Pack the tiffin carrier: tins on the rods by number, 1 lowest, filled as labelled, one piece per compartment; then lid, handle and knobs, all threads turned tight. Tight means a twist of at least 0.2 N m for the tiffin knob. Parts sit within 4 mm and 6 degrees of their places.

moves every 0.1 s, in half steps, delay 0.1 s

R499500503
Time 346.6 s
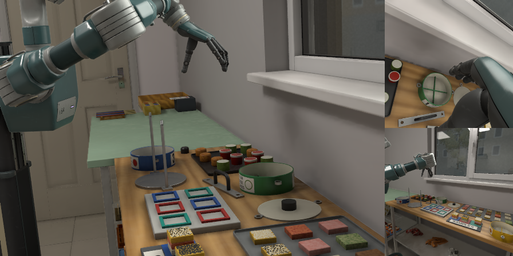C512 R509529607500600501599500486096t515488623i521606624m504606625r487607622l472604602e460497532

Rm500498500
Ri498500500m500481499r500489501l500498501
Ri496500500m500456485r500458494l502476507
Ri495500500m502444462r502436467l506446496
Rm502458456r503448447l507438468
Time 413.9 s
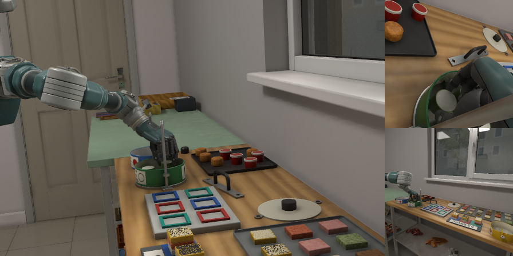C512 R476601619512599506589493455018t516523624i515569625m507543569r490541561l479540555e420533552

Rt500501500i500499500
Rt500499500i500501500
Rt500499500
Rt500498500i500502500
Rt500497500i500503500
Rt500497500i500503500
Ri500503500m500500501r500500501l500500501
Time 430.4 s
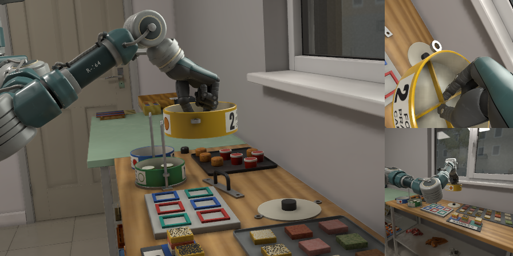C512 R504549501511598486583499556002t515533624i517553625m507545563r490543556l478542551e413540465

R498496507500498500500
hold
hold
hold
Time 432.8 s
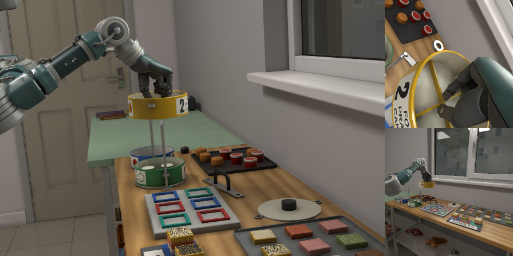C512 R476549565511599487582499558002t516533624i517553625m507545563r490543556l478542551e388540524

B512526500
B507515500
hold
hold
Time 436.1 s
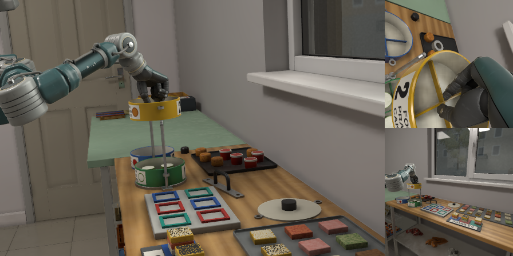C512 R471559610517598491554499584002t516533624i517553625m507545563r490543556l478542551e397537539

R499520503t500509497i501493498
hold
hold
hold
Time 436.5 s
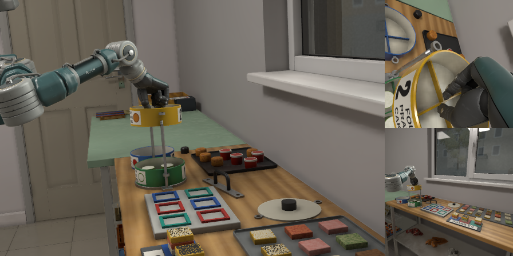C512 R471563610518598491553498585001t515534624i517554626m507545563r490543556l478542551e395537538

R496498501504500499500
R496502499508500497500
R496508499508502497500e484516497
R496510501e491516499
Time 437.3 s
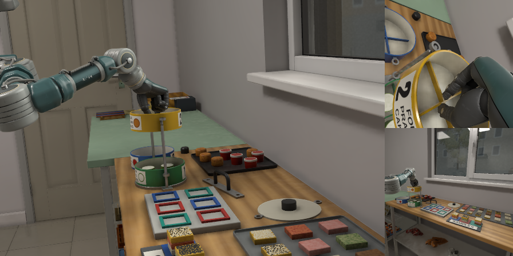C512 R471566610519598495554494584001t515534624i517554626m507545563r490543556l478542551e392540538

R498504501
hold
R497498503
hold
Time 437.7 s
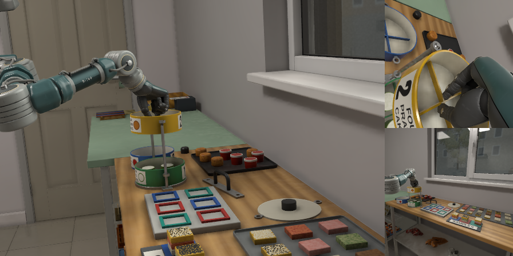C512 R471568610519598495554494584001t515533624i517554626m507545563r490543556l478542551e391540538

hold
R499500503502500499500
R499502503504502499500
R498506501
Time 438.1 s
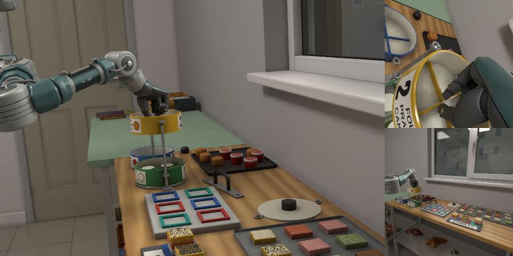C512 R471568610519598496554492584001t515533624i517554626m507545563r490543556l478542551e391541538

R496506501501500497500
R497508503501500497500
R499510503
hold
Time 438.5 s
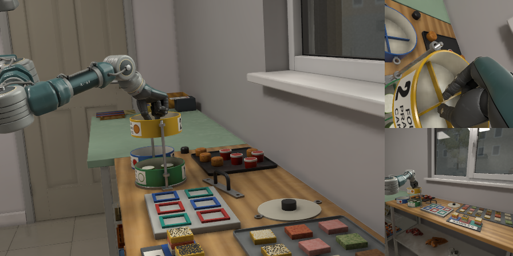C512 R471570610520598497554491584001t515533624i517554626m507545563r490543556l478542551e390541537

hold
hold
R498514501
R498532501
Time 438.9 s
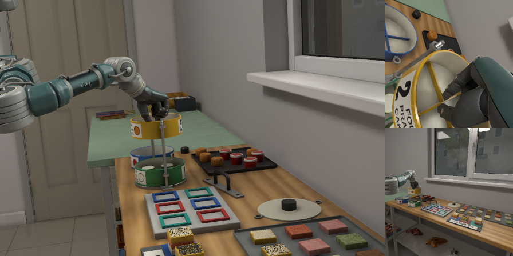C512 R471571610521598497554491584001t515533624i517554626m507545563r490543556l478542551e389541537

R496548501e494512502
R497552503
R499556503
R498554501
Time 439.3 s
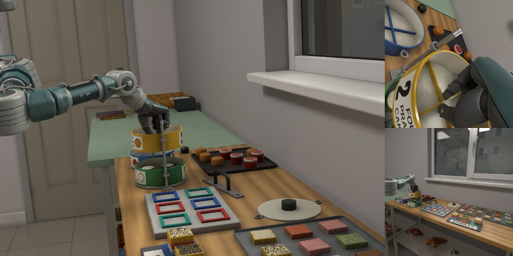C512 R471584610520598497554491584001t515533624i517554626m507545563r490543556l478542551e388543537

R498548501501500502500
R496538501e501508502
R499526503500500500500e501510502
R499516503t501505499i500493498
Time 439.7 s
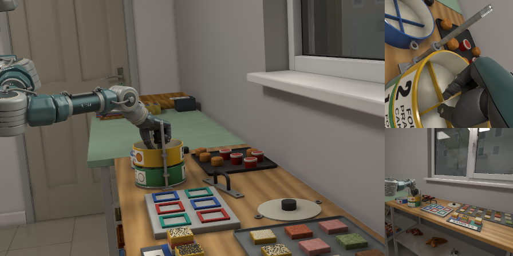C512 R471592610520598498554491583001t515533624i517554626m507545563r490543556l478542551e387543537

R499506503t500502499i500498499
Rt500499500i500501500
hold
Rt500498500i500502500
Rt500498500i500503500
Rt500495500i499507500m500500502r500499501l500499501
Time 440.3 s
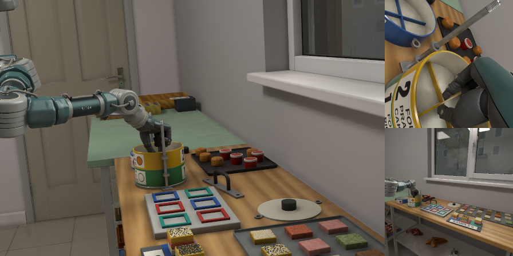C512 R471594610520598498554491583004t515531624i517555626m507545563r490543556l478542551e387544537

Ri499508500m500501504r500500503
Rt500498500m500499505r500499505l501498505
Rt500502500i499503500m500498508r500497505l501499504
Rt500502500r500498506l501499506
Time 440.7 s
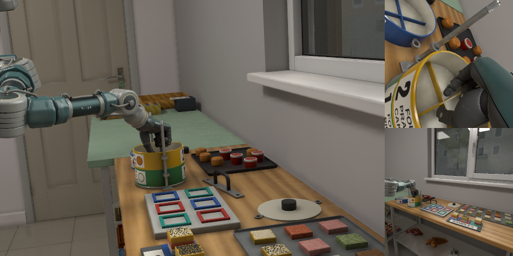C512 R471593610520598498554491583012t515527624i516564626m507545567r490542560l478540553e387544537

hold
Rm499500502l500499504
Rm499500502r500500502l500500502
Rl500500501
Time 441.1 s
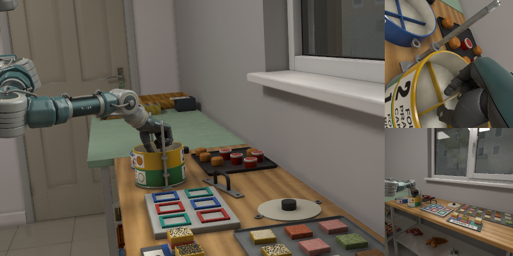C512 R471594610520598498554491583010t515529624i515564626m506543573r490541565l478539559e387544537

R499496503
R499482503
R499462503t500501500
R501436508e511494502
R504418518498502501500t500497500i499503500e522492503
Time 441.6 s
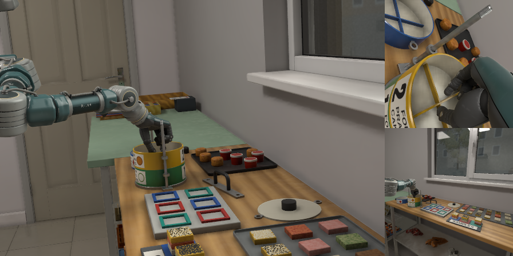C512 R471590610520598498554491583010t515529624i515564626m506543574r490540566l478539559e387543537

R515412535498504501500t500491500i500509500e551484512
R524418555496506499500t500486500i500514500e578474521
R535442579494510500500t500487500i500513500e601474534
R542466593492512501500
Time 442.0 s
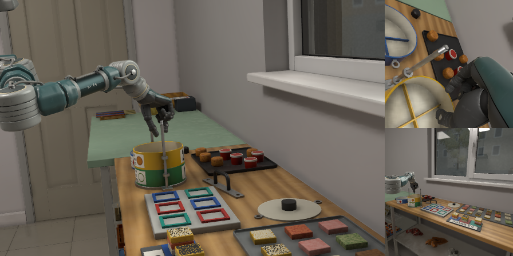C512 R474572616520598496556492582021t515522624i515572626m506543574r490540566l478539559e397540539

R545488601492512501500
R545502601492512501500
R543510602494512500500
R544510599494512500500
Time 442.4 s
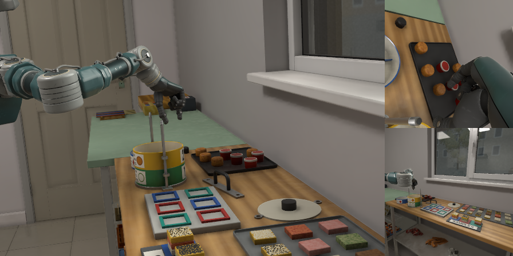C512 R483569636518598489563498577033t515514624i515580626m506543574r490540566l478539559e421533551

R544508599494512500500
R542510600493512498500
R541520598493510498500
R539532592494510500500
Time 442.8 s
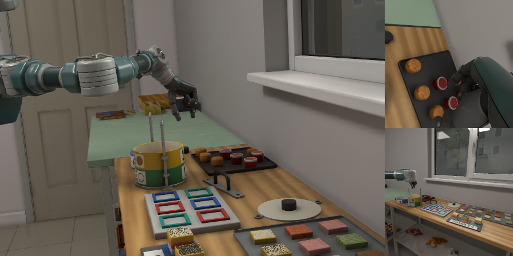C512 R493571657515597482570502571033t515514624i515580626m506543574r490540566l478539559e440527571

R535552581494510500500e544492593
R528568566496508499500
R521578546497506499500
R509584526497504499500
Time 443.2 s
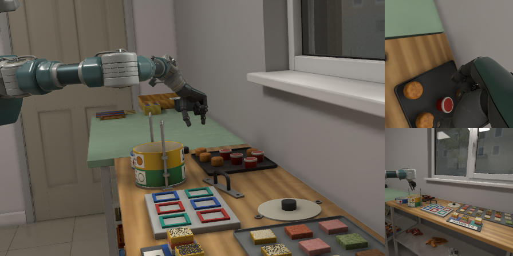C512 R500581675513596477575506566033t515514624i515580626m506543574r490540566l478539559e450526591

R502568512
R499546503
R497522499
hold
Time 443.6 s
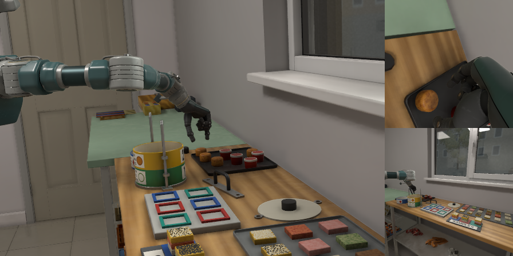C512 R502596679513596475576507565033t515514624i515580626m506543574r490540566l478539559e452530597

hold
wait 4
R495498498
hold
hold
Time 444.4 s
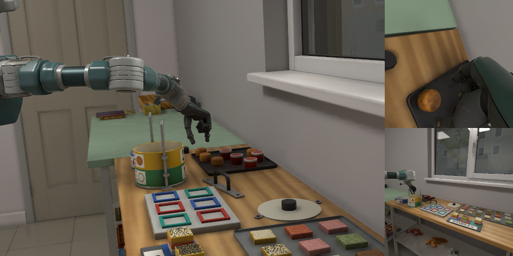C512 R502597679513596475576506565033t515514624i515580626m506543574r490540566l478539559e452530597

R498498501
R498500501
R498510501
R496520501t500504500i500497500
R496526501
R496526501502500499500t500506500i500495500m500500497r500500498l501500498
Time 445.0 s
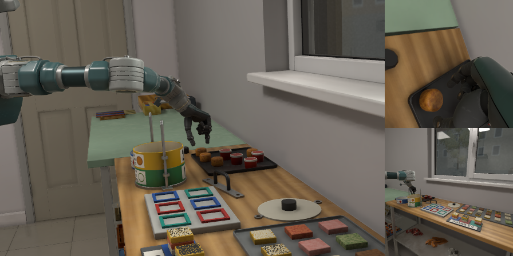C512 R502599679513596475576507565032t515514624i515579626m506543574r490540566l478539559e452531598

R497524499t500501500i500499500m501500500r500500501l501500500
R497520499t500504500i500495499m500500499r500500499l500500499
R496512501t500499500i500499500m500500502r500500501l500500501
hold
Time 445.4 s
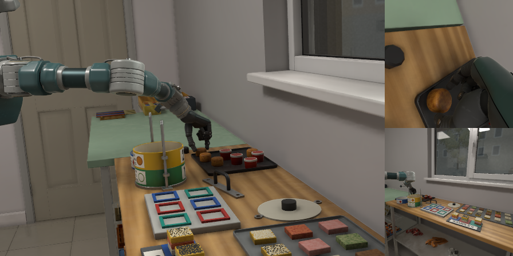C512 R502604679513596476576506565026t515519624i515575625m506543573r490540565l479539559e452532598

Ri500502500
Rt500502500i500497500
Rt500505500i500495500
hold
Rt500504500i500495500
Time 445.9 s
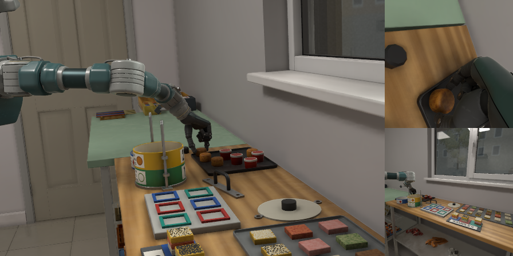C512 R502605679513596476576506565023t515520624i515573625m506543574r490540566l479539559e452533599

Rt500501500i500497500
Rt500503500i500495499m500500498r500500498l500500498
Rt500505499i500494499m500500497r500500497
Rm500500497l500500497
Rm500500497r500500497
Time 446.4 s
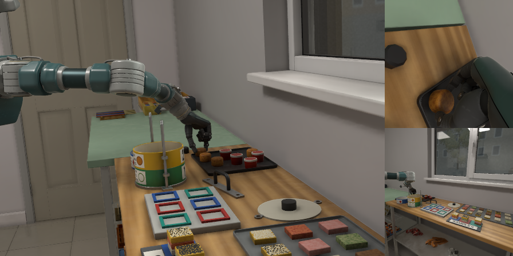C512 R502605679513596476576506565020t515521624i515570626m506543572r490540564l478539557e452533599

Rm500500497r500501498l500501498
hold
R497494499
R497480499
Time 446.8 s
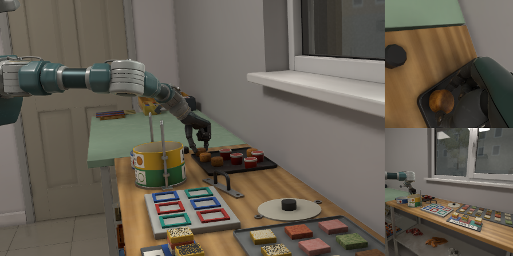C512 R502605679513596476576506565020t515522624i515570626m506543569r490541561l478540555e452533599

R497460499e500482494
R493436487500498500500
R487418471
R479424442500494500500
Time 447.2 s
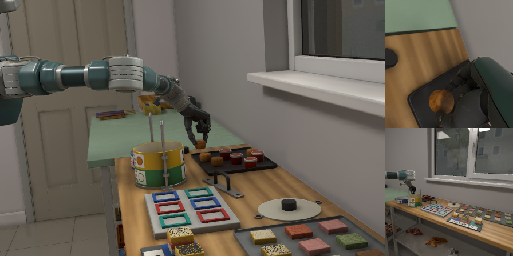C512 R502595677513596476575506565019t515522624i515569626m506543569r490541561l478540555e452530596

R471440419500492500500
R468454405498490501500
R465460402498488501500
R465464402498488501500
